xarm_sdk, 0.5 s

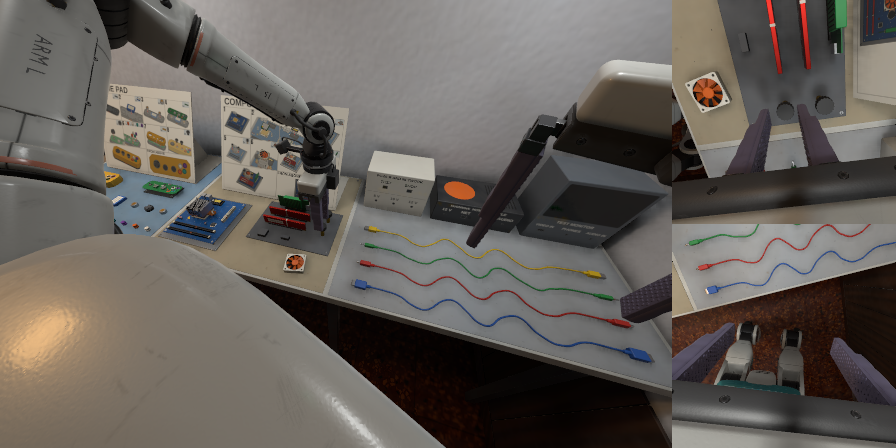R 370 -46 297, 0 0 -100, 0 -100 0, 128. L 445 341 62, 0 0 -100, 93 37 0, 36. Head 38 46. Camera 133 49 495, 54 42 -72, 61 -79 0
right.set_servo_cartesian([369.8, -46.5, 297.1, -180.0, 0.0, 0.0])
right.set_gripper_position(850)
left.set_servo_cartesian([445.0, 340.9, 62.2, -179.8, 0.0, 111.5])
left.set_gripper_position(238)
head.move(37.8, 46.5)

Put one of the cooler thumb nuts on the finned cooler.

right.set_servo_cartesian([370.1, -46.3, 297.0, -180.0, 0.0, -0.1])
left.set_servo_cartesian([446.7, 341.6, 43.9, -179.8, 0.0, 111.4])
head.move(37.7, 46.5)
